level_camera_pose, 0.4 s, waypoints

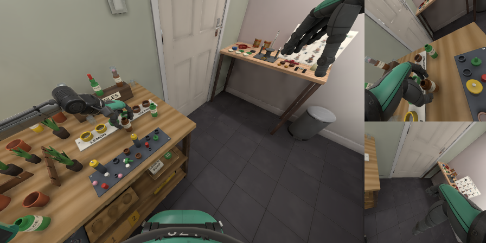R 275 114 292, 1 100 0, 0 0 100, 96, tips 15 -12 123, 21 106 124, 4 106 125, -13 107 122, -28 104 102. L -253 404 355, 0 100 0, -37 0 -93, 46, tips 15 -17 124, 24 -77 125, 7 -78 125, -10 -40 66, -21 -39 59. Base. Head 0 42. Camera 463, 0 75 66, 100 0 0
R569528323501600500500500600096t500500500i500500500m500500500r500500500l500500500 L437601339500600500463500407046t500500500i500500500m500500500r500500500l500500500 B500500500 E500500

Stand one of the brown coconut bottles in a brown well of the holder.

L437601339500600500463500407029t501490499i499508499m500507500l499500500
